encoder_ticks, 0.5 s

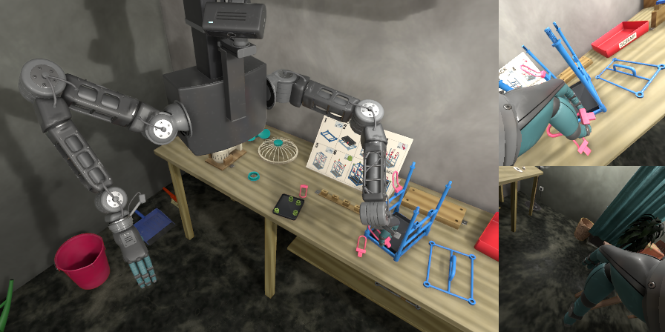R joints 20 134 -67 144 0 -12 106, 288 -446 250, 0 0 -100, 100 0 0, 96, tips 15 -12 123, 21 106 124, 4 106 125, -13 107 122. L joints 81 33 -108 76 64 -96 149, 582 304 140, 6 1 -100, 15 -99 0, 18, tips 15 -25 124, 16 -70 125, 6 -45 63, -10 -42 56. Torso joints 460. Base. Camera 945 -468 1078, -66 40 -63, 54 84 -3
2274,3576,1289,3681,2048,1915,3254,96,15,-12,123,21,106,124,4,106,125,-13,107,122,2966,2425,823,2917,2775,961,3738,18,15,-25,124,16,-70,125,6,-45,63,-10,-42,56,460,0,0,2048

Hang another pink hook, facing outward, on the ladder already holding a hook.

2274,3578,1290,3682,2049,1916,3254,96,15,-12,123,21,106,124,4,106,125,-13,107,122,3069,2414,811,2851,2955,804,3503,3,16,-41,120,18,-54,121,6,-45,63,-10,-42,56,459,0,0,2048
